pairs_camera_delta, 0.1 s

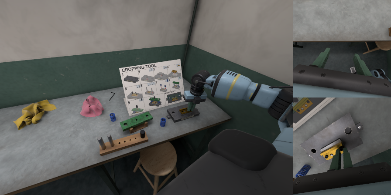R 267 68 685, 0 78 63, 100 -3 3, 8. L -469 283 287, -5 40 92, 99 -6 8, 68. Base. Head -32 39. Camera 547, 0 -78 -63

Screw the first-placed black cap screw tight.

R: rotation rx=+0.0 ry=+3.1 rz=+2.5 grip=+15 | base forward=+0 left=+0 turn_left=+0.0
